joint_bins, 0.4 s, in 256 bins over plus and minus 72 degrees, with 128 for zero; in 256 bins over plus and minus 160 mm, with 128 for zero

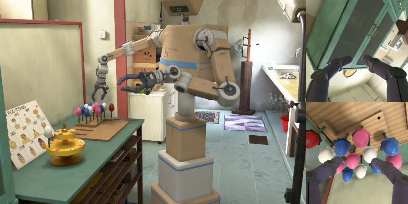R joints 51 69 -68 68 -64 -23 64, 345 -643 200, 9 -30 -95, 95 33 -1, 50, tips 0 -34 146, 0 33 146. L joints 7 40 -24 128 25 -48 -33, 517 327 467, 99 4 -14, -10 85 -52, 16, tips 0 16 146, 0 -16 147. Torso joints 693. Base. Camera 959 1516 691, -43 -88 -23, -90 44 -1

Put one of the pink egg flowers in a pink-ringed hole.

125 125 127 122 134 130 125 100 128 128 128 128 128 128 128 128 128 128 128 128 128 32 128 128 128 128 128 128 128 128 128 128
